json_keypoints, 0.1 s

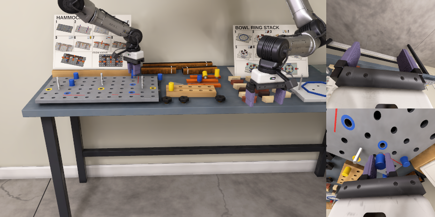R -151 -313 106, 0 0 -100, -81 -58 0, 24. L 446 49 180, 0 0 -100, 0 -100 0, 94. Base. Camera 1278 -462 593, -88 18 -44, 20 98 0
{"right": {"points": [-151.0, -313.4, 225.6, -132.9, -300.1, 105.7, -168.9, -325.9, 105.6]}, "left": {"points": [445.9, 49.2, 299.6, 445.9, -7.8, 179.6, 445.9, 106.2, 179.5]}, "base": [0.0, 0.0, 0.000]}

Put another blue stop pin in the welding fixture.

{"right": {"points": [-154.2, -323.0, 204.8, -146.0, -316.8, 84.8, -162.5, -328.7, 84.8]}, "left": {"points": [446.0, 49.5, 299.5, 445.9, -7.5, 179.5, 445.9, 106.5, 179.6]}, "base": [0.1, 0.1, 0.000]}
